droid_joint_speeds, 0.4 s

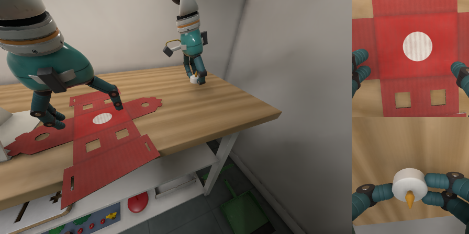R joints 81 70 -67 103 78 -94 71, 474 -317 47, -8 -25 -96, 95 -32 0, 30, tips 0 -25 130, 12 23 130, -12 20 130. L joints 88 37 -72 112 -126 90 -2, 462 8 45, 33 -3 -95, -8 -100 0, 103, tips 0 61 146, 12 -59 147, -12 -59 147. Torso joints 422. Base. Head -32 39. Camera 174 -45 205, 66 -41 -63, -53 -85 0

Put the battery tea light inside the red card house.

[-0.01, 0.02, 0.00, 0.00, 0.00, 0.01, -0.02, 0.88, 0.000, 0.000, 0.000, 0.000, 0.000, 0.000, 0.000, 0.000, 0.000, 0.01, -0.13, -0.19, 0.11, -0.40, 0.14, 0.25, 0.19, 0.000, 0.000, 0.000, 0.000, 0.000, 0.000, 0.000, 0.000, 0.000, 0.000, 0.000, 0.000, 0.000, 0.00, 0.00]
